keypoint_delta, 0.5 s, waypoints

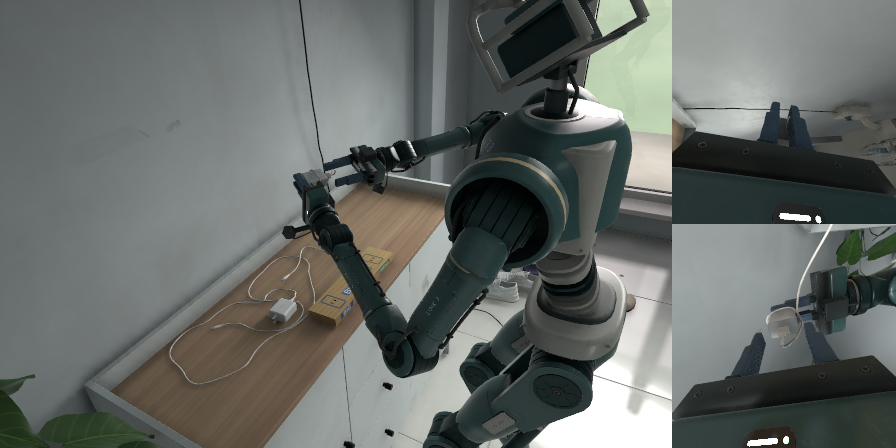R -45 499 1112, -90 1 -45, 43 29 -85, 56. L -132 498 1080, -42 -31 85, 13 -95 -29, 13. Base. Camera 809, -4 50 86, 100 8 0

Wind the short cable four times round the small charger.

R500500500503503495498499505 L504500501498513503502487496
